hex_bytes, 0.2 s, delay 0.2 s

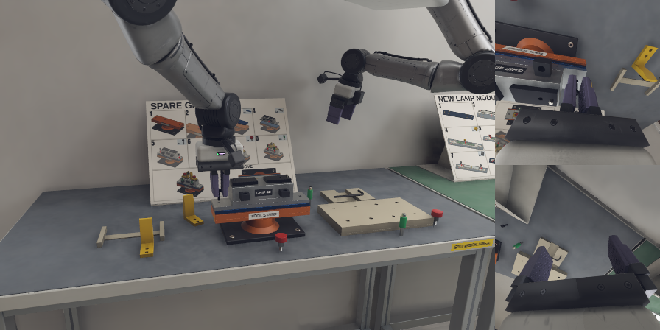R 290 183 1158, -18 97 13, 58 0 82, 94. L -60 279 760, 0 100 0, -98 0 -22, 9. Base. Camera 392, 0 28 96, 100 0 0

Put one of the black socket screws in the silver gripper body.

800800800800800800000801802825800800800FFF800800800
